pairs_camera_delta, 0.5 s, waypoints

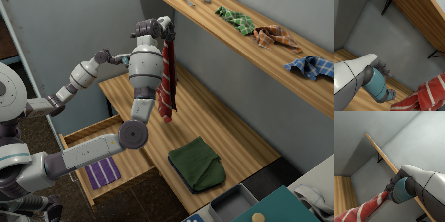R 15 -371 1381, 38 36 85, 25 -93 28, 0, tips 20 53 153, 33 64 155, 7 61 154. L -175 -272 1747, 72 66 -19, -64 54 -54, 43, tips 22 -26 153, 30 -89 155, 6 -89 154. Base. Camera 2212, 2 -70 -71

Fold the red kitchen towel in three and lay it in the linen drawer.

R: position x=-14 y=+4 z=-1 rotation rx=-2.8 ry=-7.0 rz=-14.5 thumb thumb_x=+4 thumb_y=+31 thumb_z=-14 index index_x=-4 index_y=-22 index_z=-10 middle middle_x=+0 middle_y=-9 middle_z=-4 | L: position x=+0 y=+0 z=+0 grip=-1 thumb thumb_x=+0 thumb_y=+1 thumb_z=+0 index index_x=+0 index_y=+0 index_z=+0 middle middle_x=+0 middle_y=+0 middle_z=+0 | base forward=+0 left=+0 turn_left=+0.0
